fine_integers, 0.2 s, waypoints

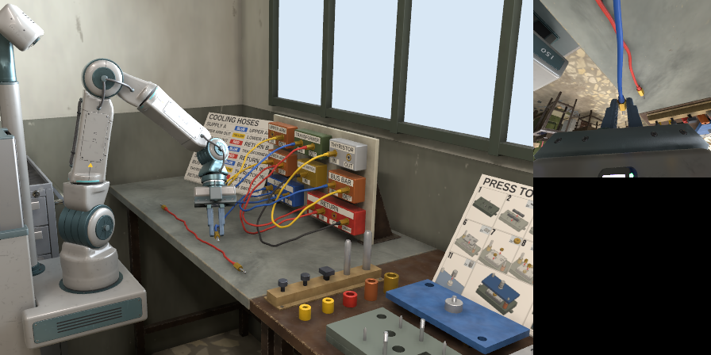R 359 -159 84, -20 -49 -85, 93 -37 0, 15. Base. Camera -266 -1459 611, 50 83 -25, 86 -51 0
35928,-15893,8362,22863,15487,-6526,1481,0,0,0

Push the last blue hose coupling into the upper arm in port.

37373,-13022,11262,21716,16626,-6310,0,-4,1,2
